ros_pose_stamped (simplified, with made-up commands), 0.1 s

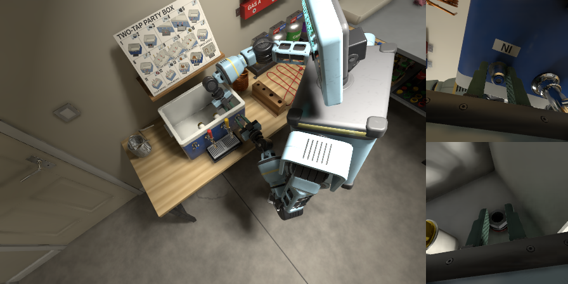R 444 -48 160, -53 3 -84, -51 -81 29, 26. L 385 -15 156, 84 -54 -3, 53 84 -11, 29. Base. Camera 122 549 1079, 33 -36 -87, -89 -42 -16
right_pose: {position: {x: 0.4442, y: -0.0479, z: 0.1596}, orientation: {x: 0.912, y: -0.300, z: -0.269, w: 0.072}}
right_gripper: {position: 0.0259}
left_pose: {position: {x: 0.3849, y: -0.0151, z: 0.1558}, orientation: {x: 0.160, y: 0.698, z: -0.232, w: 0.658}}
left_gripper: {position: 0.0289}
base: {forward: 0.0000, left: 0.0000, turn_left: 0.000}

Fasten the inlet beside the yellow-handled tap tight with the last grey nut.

right_pose: {position: {x: 0.4444, y: -0.0478, z: 0.1600}, orientation: {x: 0.912, y: -0.301, z: -0.269, w: 0.072}}
right_gripper: {position: 0.0000}
left_pose: {position: {x: 0.3843, y: -0.0160, z: 0.1558}, orientation: {x: 0.000, y: 0.714, z: -0.376, w: 0.590}}
base: {forward: 0.0000, left: 0.0001, turn_left: 0.000}
